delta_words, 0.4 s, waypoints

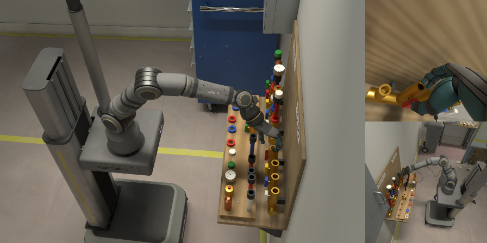R 229 1166 877, 6 100 -4, 81 -7 -58, 40, tips 13 13 105, 20 66 106, 5 65 105. Base. Camera 1348, -5 76 65, 100 7 0

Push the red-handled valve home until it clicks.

R left 5 down 22 away 3 tipaway 0 open 1t500500500i500500500m500500500 B500500500
